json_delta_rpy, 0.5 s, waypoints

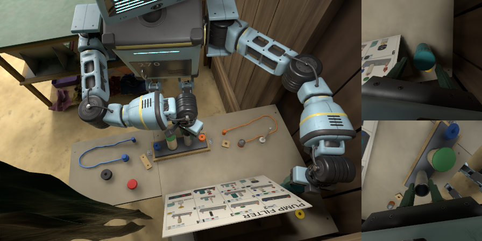R 397 105 126, 0 0 -100, -57 -82 0, 34. L 608 493 127, 0 2 -100, 25 97 2, 73. Base. Camera 751 115 889, -48 -4 -87, 1 100 -6

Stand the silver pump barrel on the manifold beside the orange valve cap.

{"right": {"position": {"x": -0.6, "y": 0.4, "z": -1.0}, "rotation": {"roll": -0.2, "pitch": -0.2, "yaw": -3.9}, "grip": 0.45}, "left": {"position": {"x": 0.3, "y": 1.0, "z": 0.9}, "rotation": {"roll": -0.2, "pitch": 0.1, "yaw": -0.4}}, "base": {"forward": 0.3, "left": 0.3, "turn_left": 0.0}}
